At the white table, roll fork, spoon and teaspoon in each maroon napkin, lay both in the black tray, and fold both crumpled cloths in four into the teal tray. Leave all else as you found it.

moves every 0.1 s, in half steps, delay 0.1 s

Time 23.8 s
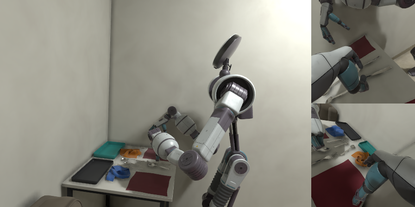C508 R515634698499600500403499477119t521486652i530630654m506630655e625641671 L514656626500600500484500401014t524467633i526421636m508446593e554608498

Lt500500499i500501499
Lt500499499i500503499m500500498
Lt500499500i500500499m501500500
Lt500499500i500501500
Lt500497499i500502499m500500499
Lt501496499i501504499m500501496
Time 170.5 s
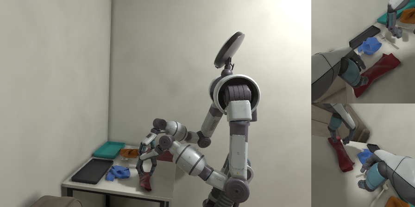C508 R493647619500600500420500440030t521533653i530583654m505583654e608631683 L495652563500600500599500486036t521470653i530414655m506414655e614638502

Li500495500m500495500
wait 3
Lt500501500
Lt500503500i500498500m500498500
hold
Li500498500m500498500
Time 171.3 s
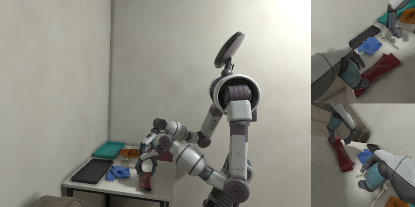C508 R493647619500600500420500440030t521533653i530583654m505583654e608631683 L495652563500600500599500486047t521476653i530408655m506408655e614638502

hold
hold
Lt500501500i500499500m500499500
Lt500503500i500497500m500497500
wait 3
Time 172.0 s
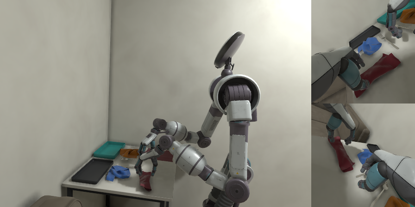C508 R493647619500600500420500440030t521533653i530583654m505583654e608631683 L495652563500600500599500486056t521480653i530404655m505404655e614638502

Lt500503500i500498500m500498500
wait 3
Lt501503500i500497500m500497500
hold
hold
Lt500501500
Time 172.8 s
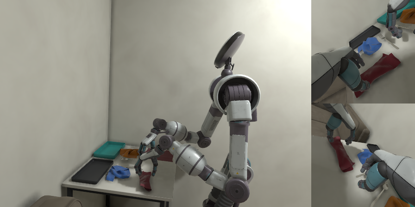C508 R493647619500600500420500440030t521533653i530583654m505583654e608631683 L495652563500600500599500486065t522485653i530400655m505400655e614638502

hold
Lt500501500i500499500m500499500
Lt500503500i500497500m500497500
hold
Lt500502500
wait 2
L497504508500496500500t500502500i500498500m500498500
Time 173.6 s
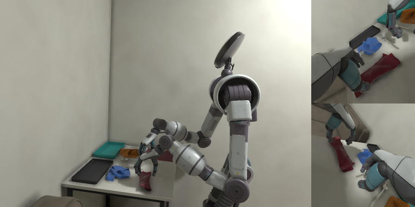C508 R493647619500600500420500440030t521533653i530583654m505583654e608631683 L495652563500600500599500486070t521487653i530397655m505397655e614638502

L493510516500490500500t500501500
L491516523500486500500t500504500i500496500m500496500
L491520526500482500500t500501500i500499500m501499500e489506528
L490524522500480500500t500504500i500496500m501496500e490504519
